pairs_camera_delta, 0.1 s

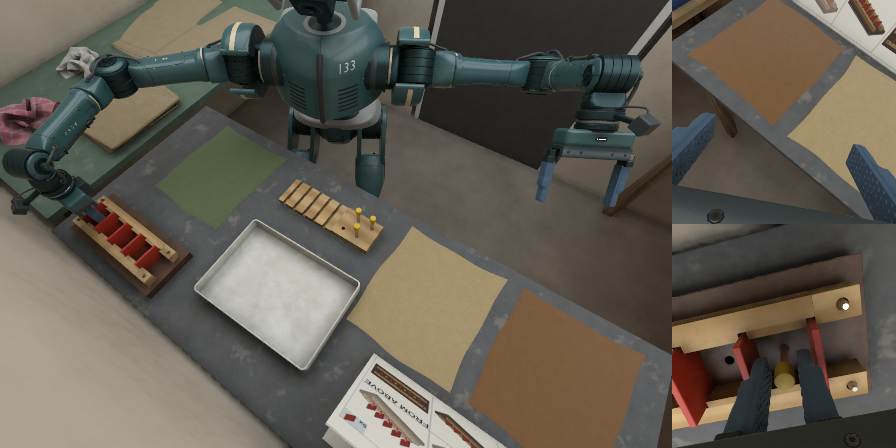R -620 -20 853, 3 49 87, -82 -49 31, 22. L 448 -50 613, -5 95 32, -99 -8 9, 110. Base. Camera 1576, -4 -49 -87

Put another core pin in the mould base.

R: position x=+0 y=-9 z=-16 rotation rx=+0.0 ry=+0.1 rz=+0.0 | base forward=+0 left=+0 turn_left=+0.0
